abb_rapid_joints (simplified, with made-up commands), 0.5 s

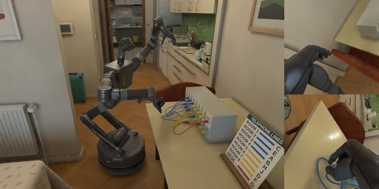R joints 108 64 -101 99 128 -57 -94, 514 -237 859, 40 13 -91, -31 95 0, 0, tips 15 36 124, 16 57 126, 6 43 74, -10 40 66, -21 39 60. L joints 157 52 -84 86 101 -112 38, 400 299 1266, 0 0 -100, -100 0 0, 96, tips 15 12 123, 21 -106 124, 4 -106 125, -13 -107 122, -28 -104 102. Torso joints 175. Base. Camera 905 -1456 1557, -37 84 -40, 92 40 -2
T_ROB_R: MoveAbsJ [108.3,64.3,-101.1,98.9,128.0,-57.1,-94.0], v10, fine, tool0;
T_ROB_R: g_MoveTo 0.0;
T_ROB_R: Set_thumb [15.3,36.5,123.8];
T_ROB_R: Set_index [15.9,57.2,125.6];
T_ROB_R: Set_middle [6.1,43.4,74.1];
T_ROB_R: Set_ring [-9.9,40.4,66.0];
T_ROB_R: Set_little [-21.4,39.0,59.8];
T_ROB_L: MoveAbsJ [156.6,51.9,-83.8,86.5,101.5,-112.1,37.6], v10, fine, tool0;
T_ROB_L: g_MoveTo 96.0;
T_ROB_L: Set_thumb [15.0,12.0,123.1];
T_ROB_L: Set_index [21.1,-105.7,124.2];
T_ROB_L: Set_middle [4.0,-106.2,125.3];
T_ROB_L: Set_ring [-12.5,-106.9,121.5];
T_ROB_L: Set_little [-28.1,-104.4,102.2];
Set_torso [174.7];
Set_base [0.0,0.0,0.0];

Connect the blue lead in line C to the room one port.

T_ROB_R: MoveAbsJ [100.4,61.0,-98.8,93.3,133.9,-53.8,-101.1], v100, fine, tool0;
T_ROB_R: Set_thumb [15.4,36.3,123.9];
T_ROB_R: Set_index [16.3,57.5,125.0];
T_ROB_R: Set_middle [6.0,43.4,74.1];
T_ROB_R: Set_ring [-10.6,40.4,65.9];
T_ROB_R: Set_little [-21.1,38.8,60.3];
